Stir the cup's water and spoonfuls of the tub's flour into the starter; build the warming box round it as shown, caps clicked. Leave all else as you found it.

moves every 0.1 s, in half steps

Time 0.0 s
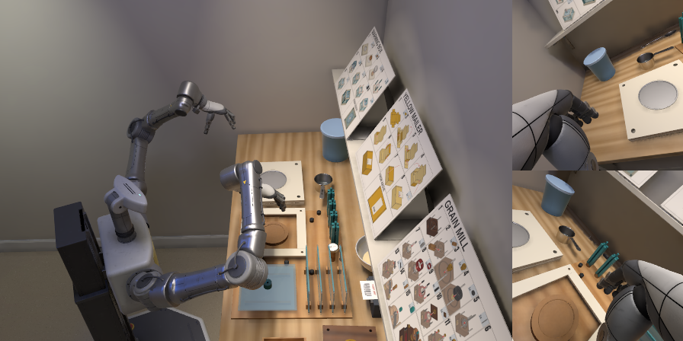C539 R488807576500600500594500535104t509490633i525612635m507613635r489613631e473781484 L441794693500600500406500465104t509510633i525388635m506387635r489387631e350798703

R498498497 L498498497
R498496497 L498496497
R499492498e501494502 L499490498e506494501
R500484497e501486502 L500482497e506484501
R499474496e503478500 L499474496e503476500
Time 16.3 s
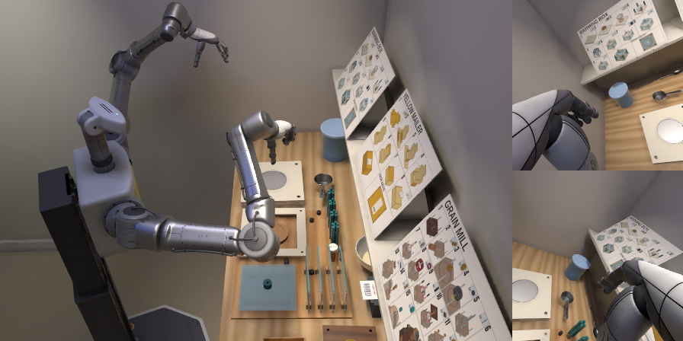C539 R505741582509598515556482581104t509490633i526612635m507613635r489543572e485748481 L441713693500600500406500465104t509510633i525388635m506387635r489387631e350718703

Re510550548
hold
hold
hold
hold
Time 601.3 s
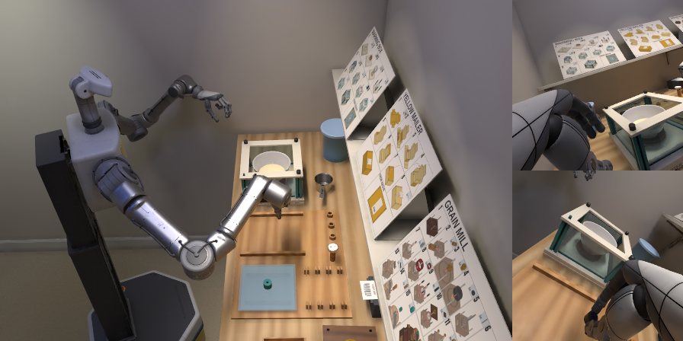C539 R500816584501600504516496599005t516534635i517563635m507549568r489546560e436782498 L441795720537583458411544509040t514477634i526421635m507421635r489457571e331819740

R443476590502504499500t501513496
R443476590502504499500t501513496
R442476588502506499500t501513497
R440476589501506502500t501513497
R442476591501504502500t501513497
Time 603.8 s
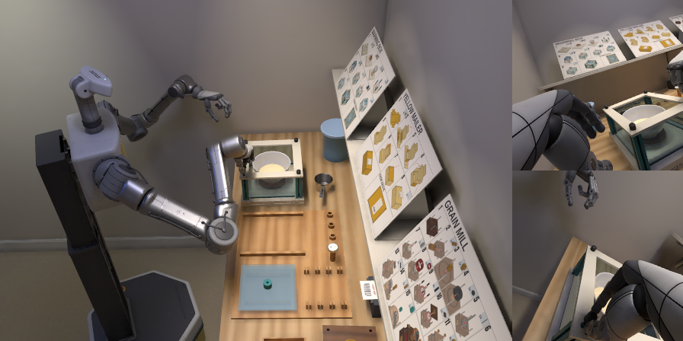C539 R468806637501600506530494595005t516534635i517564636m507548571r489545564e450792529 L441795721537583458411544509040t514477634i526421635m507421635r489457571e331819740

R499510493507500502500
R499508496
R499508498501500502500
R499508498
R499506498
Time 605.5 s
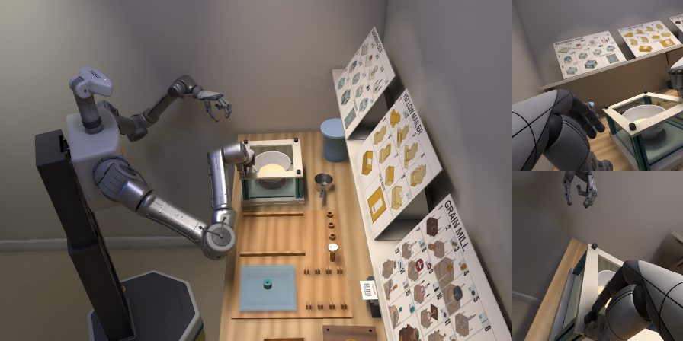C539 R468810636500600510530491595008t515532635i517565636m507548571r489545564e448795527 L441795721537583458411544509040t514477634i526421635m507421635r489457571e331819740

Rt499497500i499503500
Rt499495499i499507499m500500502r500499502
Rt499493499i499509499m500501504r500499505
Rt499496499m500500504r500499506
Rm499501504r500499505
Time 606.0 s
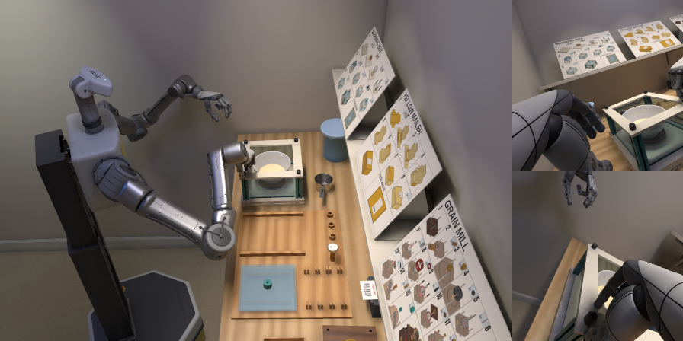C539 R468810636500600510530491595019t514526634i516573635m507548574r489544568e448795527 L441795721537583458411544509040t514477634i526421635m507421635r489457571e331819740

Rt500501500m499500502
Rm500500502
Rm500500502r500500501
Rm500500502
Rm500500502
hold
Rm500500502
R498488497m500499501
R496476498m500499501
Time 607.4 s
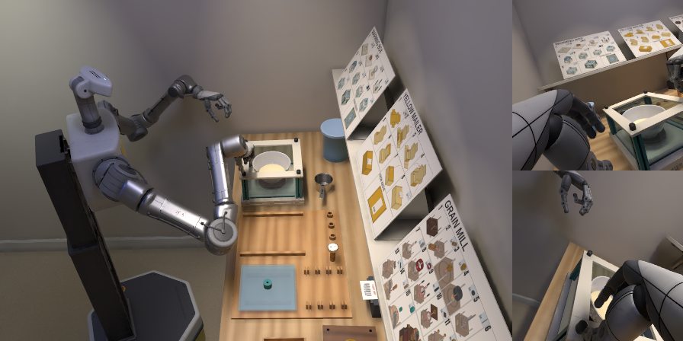C539 R468801637500600510530491595018t515527634i516575635m507547580r489543571e451790528 L441795721537583458411544509040t514477634i526421635m507421635r489457571e331819740

hold
hold
Rt500503500i500504501m500500501
Rt503520499i500522500m499500515r500499507
Rt509548489i503553490m497532549r498509536
Rt513566474i506565477m496588548r495553558
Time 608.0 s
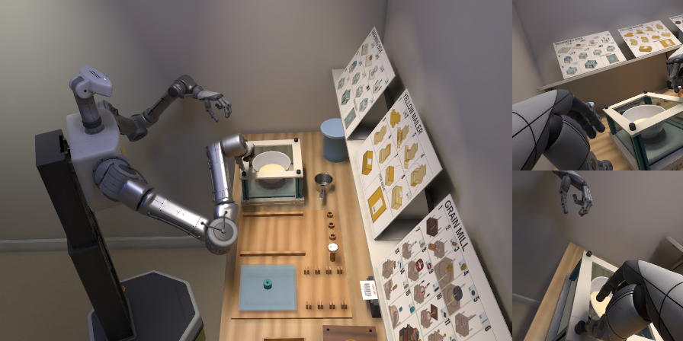C539 R468801637500600510530491595011t518546633i516598635m506548600r489542582e451790528 L441795721537583458411544509040t514477634i526421635m507421635r489457571e331819740

Rt513560466i509551475m499610517r492601535
Rt508534476i509525483m501584486r493603497
Rt503511490i507510491r497565475
Rt500500501i502500501m500508494
Rt499494503i494476518m499477514r501495504
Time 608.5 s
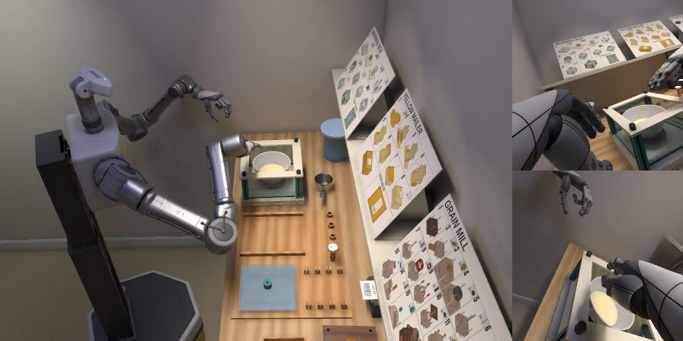C539 R468801637500600510530491595037t530601604i528650610m505660616r481656606e451790528 L441795721537583458411544509040t514477634i526421635m507421635r489457571e331819740

Rt497480499i490441529m499425516r503450524
Rt495461489i492415522m501395481r506403505
Rt494454483i498424506m503416451r507403462
Ri501457498m502461450r506440442
Ri501483497r503482458
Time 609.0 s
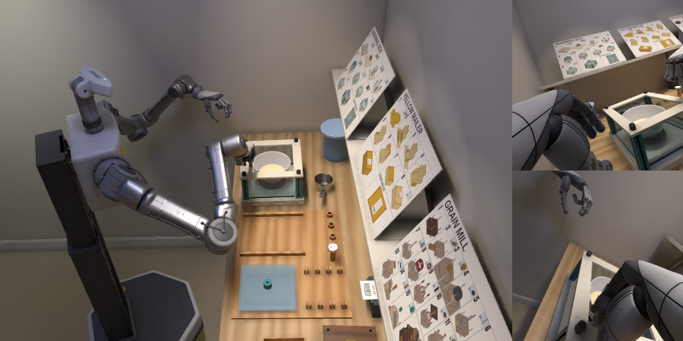C539 R468801636500600510530491595000t522552595i518559637m506548588r489545587e451790528 L441795721537583458411544509040t514477634i526421635m507421635r489457571e331819740

Rt500497495i500496499m500499492
Rt500499497i500497499r500499496
R498496497503500498500
R498494497508498497500t500499497i500497499
R499494496512498496500
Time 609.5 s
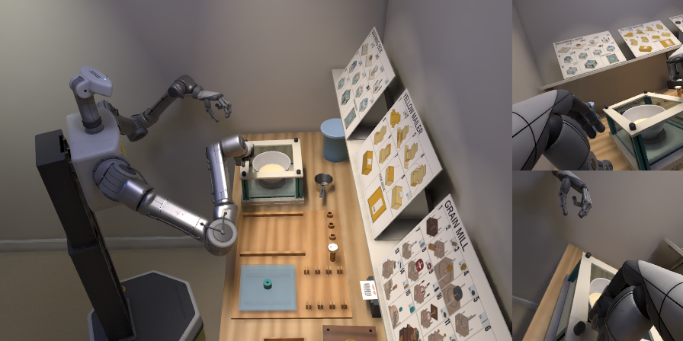C539 R468801637501599511530489595000t522549589i519552635m506547580r489543571e450791527 L441795721537583458411544509040t514477634i526421635m507421635r489457571e331819740

R499496496519496495500e476532483
R498498494522496493500
R495500494519500492500
R495502494515502493500
R495504496511502494500
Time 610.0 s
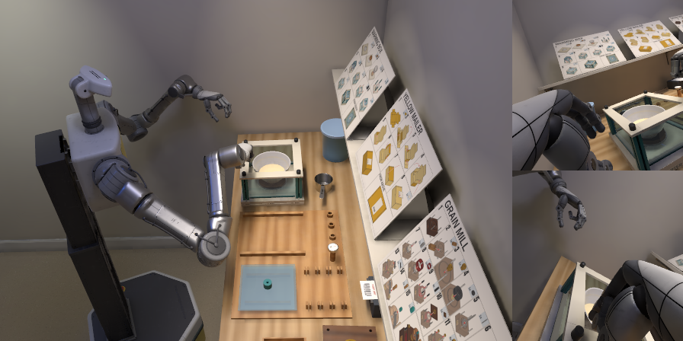C539 R468800636507596528527471592000t523548587i519552634m506547580r489543571e443799522 L441795720537583458411544509040t514477634i526421635m507421635r489457571e331819740

R496502498506500495500
hold
R499498498
hold
hold
R499514498
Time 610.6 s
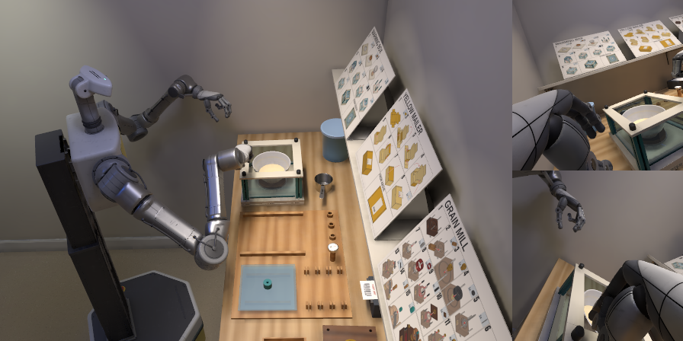C539 R468801636509595531526468591000t523548587i519552634m506547580r489543571e442801521 L441795721537583458411544509040t514477634i526421635m507421635r489457571e331819740

R499528498
R499530498
R497524500
R496522498
R498520497
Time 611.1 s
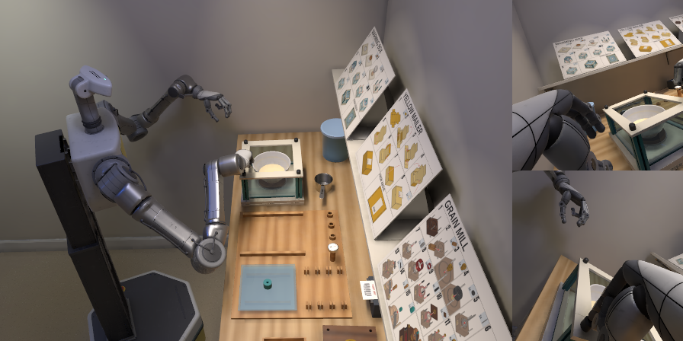C539 R467808636509595531526468591000t523548587i519552635m506547580r489543571e438805520 L441795721537583458411544509040t514477634i526421635m507421635r489457571e331819740

R499520498
R499524498
R500524497
hold
hold
Ri500497499
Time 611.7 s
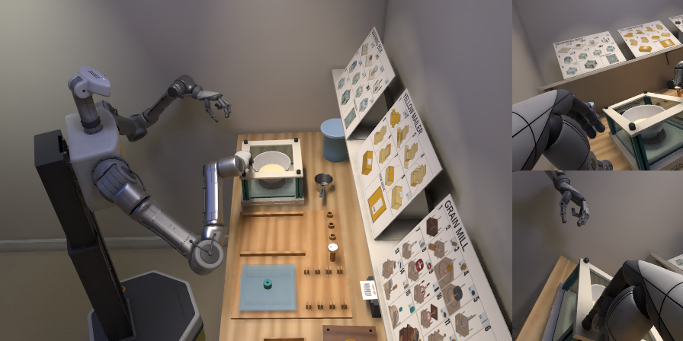C539 R467808636509594532526466591000t523548587i518553635m506547580r489543571e438806520 L441795721537583458411544509040t514477634i526421635m507421635r489457571e331819740

hold
hold
R502504499
R501486502
R501472517i501497499
R498462537i500499500
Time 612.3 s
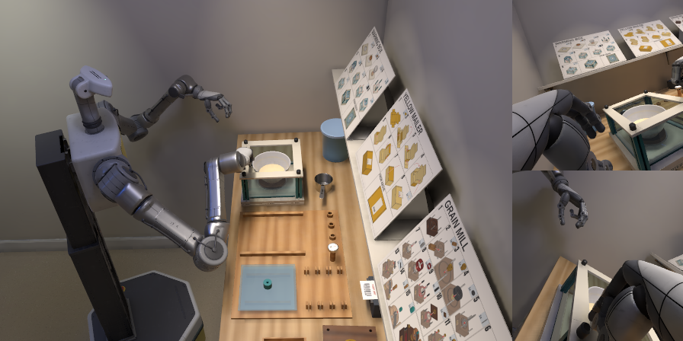C539 R468806638508595531526468591000t523548587i519550634m506547580r489543571e440804522 L442796721537583458411544509040t514477634i526421635m507421635r489457571e331819740

R496472566i500501500
R497488591
R499496602
R498498605
R499498607
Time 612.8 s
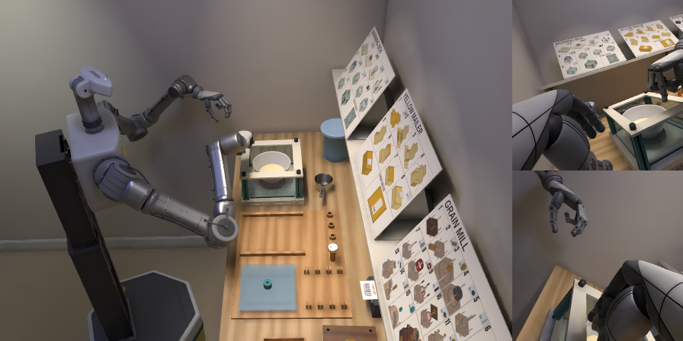C539 R468802665508595530526469591000t522547587i519549634m506547580r489543571e448803546 L441795721537583458411544509040t514477634i526421635m507421635r489457571e331819740

R498498605
R497498601
R498498592
R501504576
R499510554
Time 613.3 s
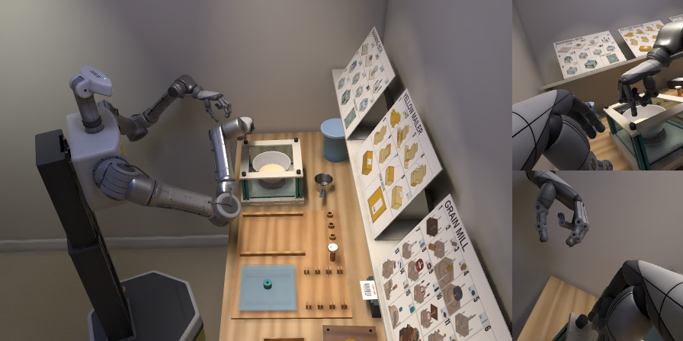C539 R469803690508595530526469591000t522547587i519549634m506547580r489543571e450801571 L441795721537583458411544509040t514477634i526421635m507421635r489457571e331819740

R500516526
R499522506
R499524496
R499522496
R499522498
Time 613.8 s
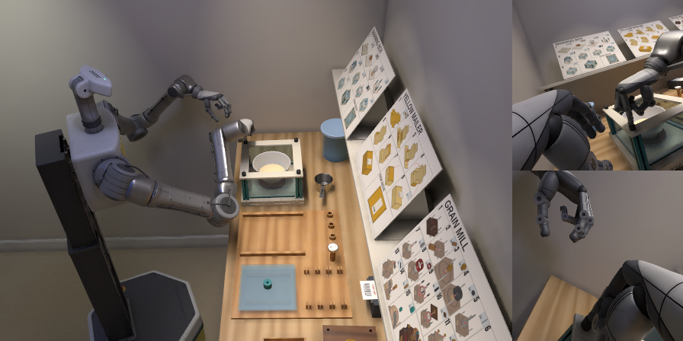C539 R468808692509594532526467591000t522547587i519550634m506547580r489543571e448804574 L441795720537583458411544509040t514477634i526421635m507421635r489457571e331819740

R499526498
R500526497i499502501
Ri499503501
hold
hold
hold
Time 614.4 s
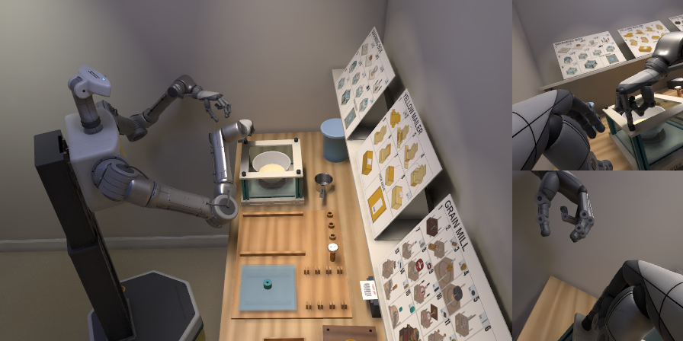C539 R468808692509594533526466591000t522548587i519551634m506547580r489543571e447804573 L441795720537583458411544509040t514477634i526421635m507421635r489457571e331819740

R502508499
R504490499i500502501
R520472500
R538462496
R563472494i500499500
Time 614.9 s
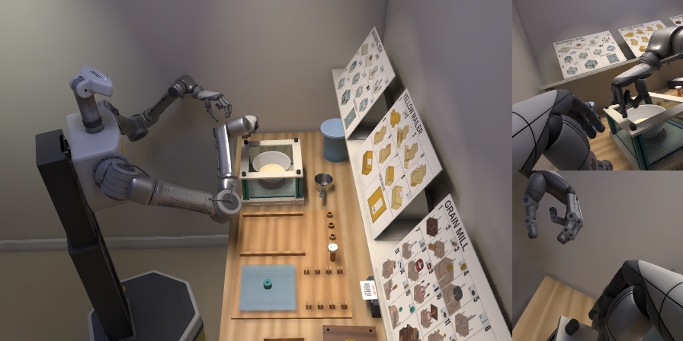C539 R473804693508595531526468591000t522548587i519553635m506547580r489543571e450800574 L441796721537583458411544509040t514477634i526421635m507421635r489457571e331819740

R588486492
R602496494
R608498495
R609496496
R608496495
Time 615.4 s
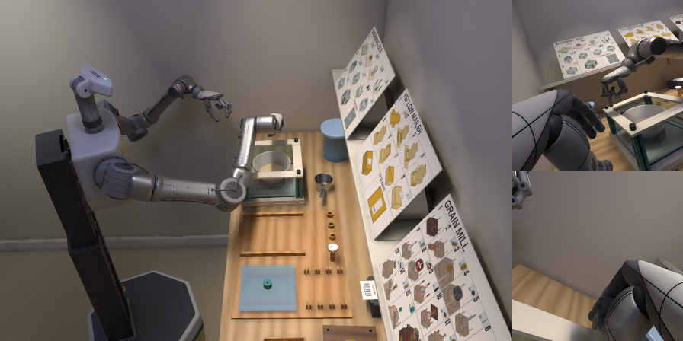C539 R503803692508595531526468591000t523548587i519551634m506547580r489543571e456788577 L441795721537583458411544509040t514477634i526421635m507421635r489457571e331819740

R602496494
R593498493
R575502495
R555508495500502497500
R529516498
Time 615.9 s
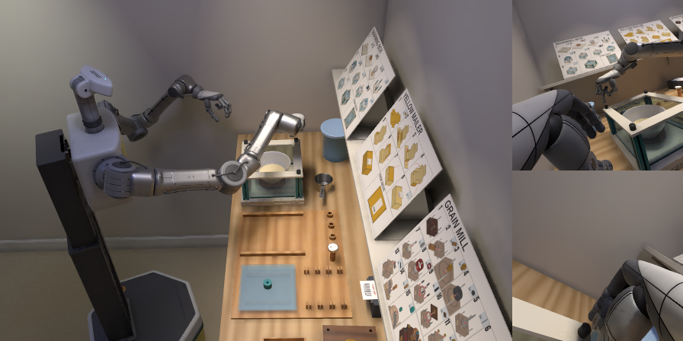C539 R524804691508595531526468591000t523548587i519551634m506547580r489543571e457776587 L441795721537583458411544509040t514477634i526421635m507421635r489457571e331819740

R508522497
R499524496
R496522495
R498520497
R498526497
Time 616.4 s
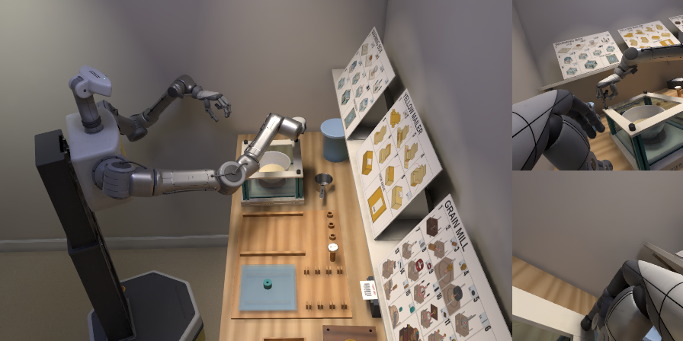C539 R525808691509594532526467591000t523548587i519552634m506547580r489543571e456778588 L441795720537583458411544509040t514477634i526421635m507421635r489457571e331819740

hold
hold
hold
hold
hold
R498506497
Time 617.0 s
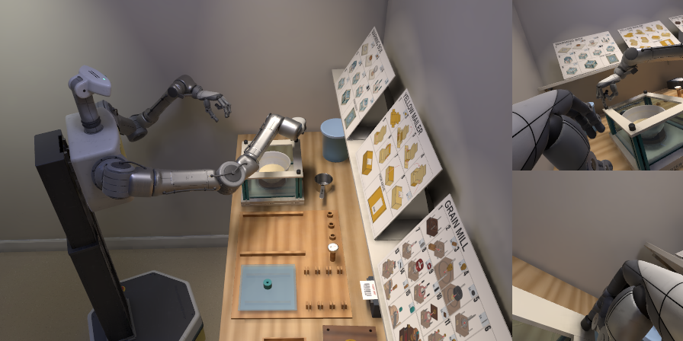C539 R525808691510594532526467591000t523548587i519552634m506547580r489543571e456778588 L441795721537583458411544509040t514477634i526421635m507421635r489457571e331819740

R498486494
R498472478
R497462457
R495472425
R493486404
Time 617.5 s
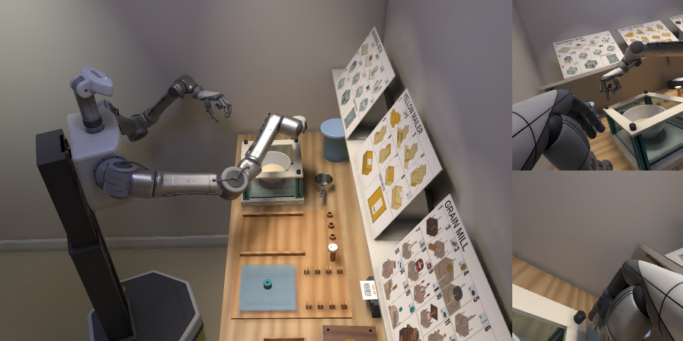C539 R525802683510595531526468591000t523548587i519551634m506547580r489543571e459779578 L441795721537583458411544509040t514477634i526421635m507421635r489457571e331819740

R495498392
R498500390
R498502390
R496500391
R495498392e491504413
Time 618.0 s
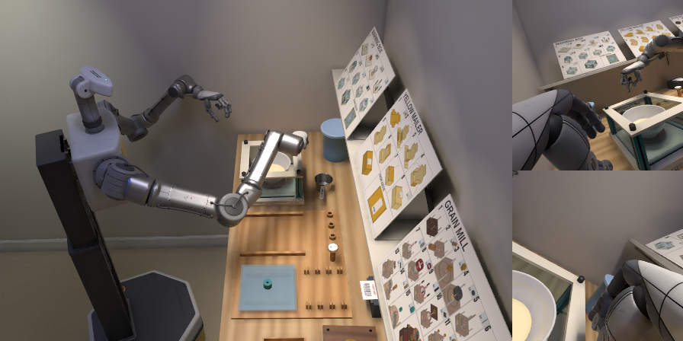C539 R524802654510595531526467591000t523548587i519551634m506547580r489543571e458786552 L441795721537583458411544509040t514477634i526421635m507421635r489457571e331819740

R495498400e490498422
R497504418
R500510442
R499520470
R498524491
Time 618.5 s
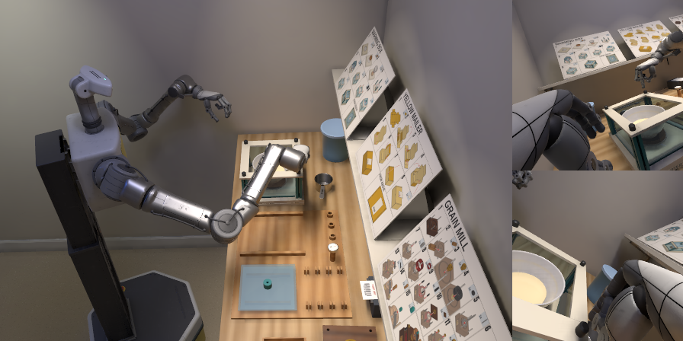C539 R524805635509595531526468591000t523548587i519551634m506547580r489543571e455787536 L441795720537583458411544509040t514477634i526421635m507421635r489457571e331819740

R499524498
R499520498
R498520497
R498526497
R499526498
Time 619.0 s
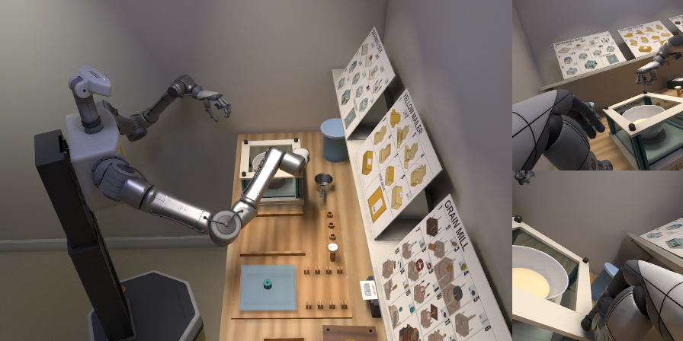C539 R523808635510594532526467591000t523548587i519552635m506547580r489543571e454789536 L441795720537583458411544509040t514477634i526421635m507421635r489457571e331819740

hold
hold
hold
hold
R499506496
R499488496
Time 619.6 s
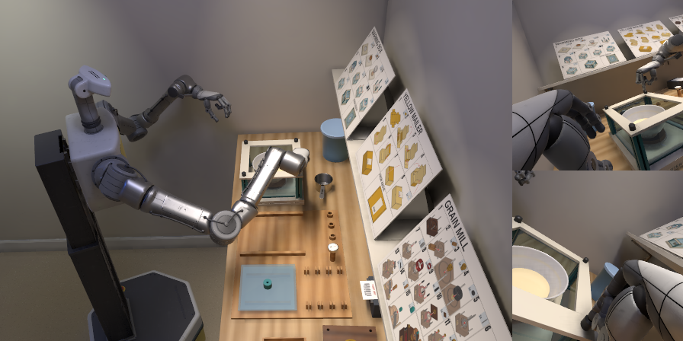C539 R524808635509595531526468591000t523548587i519552634m506547580r489543571e454789536 L441796721537583458411544509040t514477634i526421635m507421635r489457571e331819740

R499464498
R497444500
R496446498
R495462496
R497480500
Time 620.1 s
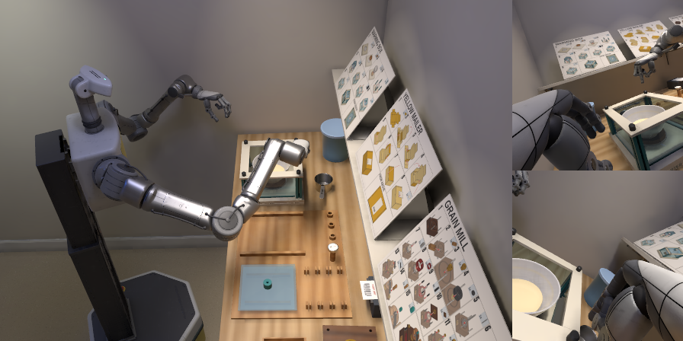C539 R524797635509595531526468591000t523548587i519551634m506547580r489543571e456783536 L441795721537583458411544509040t514477634i526421635m507421635r489457571e331819740

hold
R499500498
hold
hold
hold
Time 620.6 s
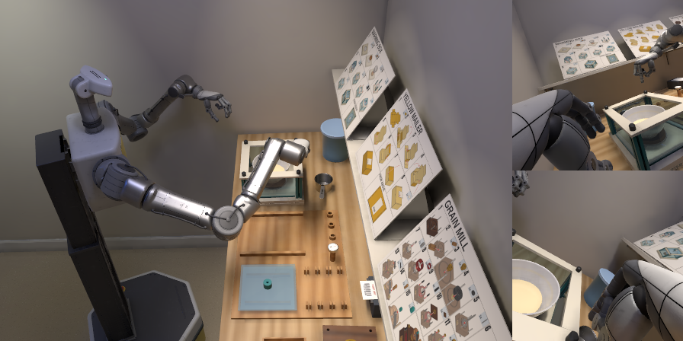C539 R524797635509595531526468591000t523548587i519551634m506547580r489543571e456783536 L441795720537583458411544509040t514477634i526421635m507421635r489457571e331819740

hold
R497498500
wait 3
Rt500500502i499504501m500500501
Rt498499518i498519504m500501512
Rt493481541i501540505m499514536
Rt488452544i505553501m499546550
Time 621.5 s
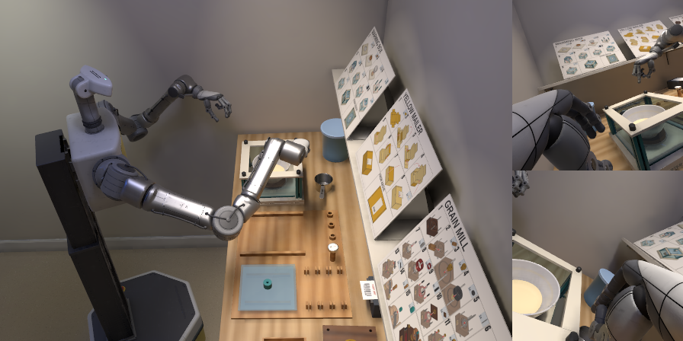C539 R524797635509595531526468591007t519541616i518576639m505552605r489543571e456783536 L441795721537583458411544509040t514477634i526421635m507421635r489457571e331819740

Rt489448528i506545497m499560541
Rt493462508i506521497m502552519
Rt497482498i504513497m502525503
Rm501510500
Rm500503500
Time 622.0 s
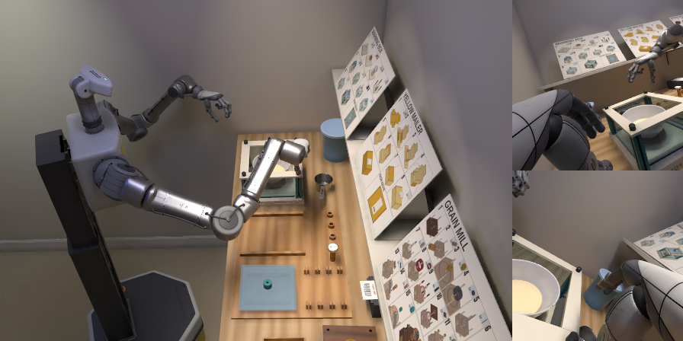C539 R524797635509595531526468591104t509491633i526611635m507612636r489543571e456783536 L441795721537583458411544509040t514477634i526421635m507421635r489457571e331819740

R494500489t501504501i500499500m500496500
R489504473500498500500t501508501i500494500m500491500
R484508454497494500500t502511501i500491500m500489500
R481512434496492501500t502511500i500491500m500489500
R475516418496490501500t502510500i500490500m500489500
